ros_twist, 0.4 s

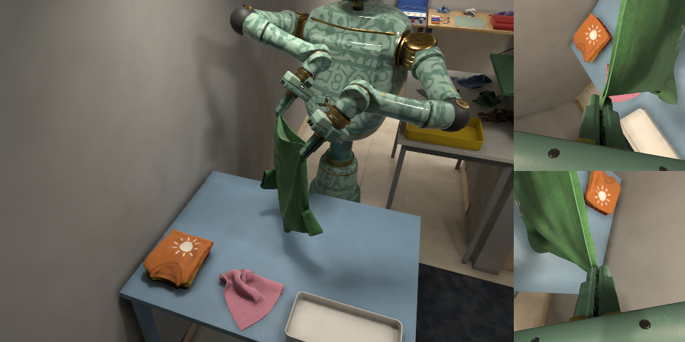R 382 -65 462, 55 -32 -77, 60 -50 63, 2. L 547 143 461, 47 -42 -78, -61 49 -63, 3. Base. Camera 1331 606 1072, -62 -51 -60, -63 78 -2

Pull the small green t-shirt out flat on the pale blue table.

right_twist: {linear: {x: -0.040, y: -0.010, z: -0.009}, angular: {x: 0.18, y: 0.10, z: -0.41}}
right_gripper: {position: 0.005}
left_twist: {linear: {x: 0.044, y: -0.096, z: -0.010}, angular: {x: 0.15, y: 0.13, z: -0.43}}
left_gripper: {position: 0.006}
cmd_vel: {linear: {x: 0.000, y: 0.000}, angular: {z: 0.000}}
